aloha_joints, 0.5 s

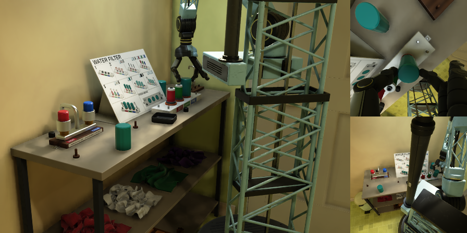R joints -39 34 -19 126 21 24 94, 534 195 982, 0 -4 -100, -1 -100 4, 51, tips 0 -39 176, 30 108 170, 0 36 178, -30 108 171. Torso joints 637. Camera -1373 762 1400, 92 -25 -30, -25 -97 3
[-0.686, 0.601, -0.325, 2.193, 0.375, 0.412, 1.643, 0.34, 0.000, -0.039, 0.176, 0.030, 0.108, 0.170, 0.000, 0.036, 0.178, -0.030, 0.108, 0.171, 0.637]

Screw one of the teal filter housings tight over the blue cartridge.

[-0.868, 0.667, -0.565, 2.178, 0.705, 0.529, 2.424, 0.24, 0.000, -0.022, 0.172, 0.030, 0.108, 0.170, 0.000, 0.009, 0.170, -0.030, 0.108, 0.171, 0.637]
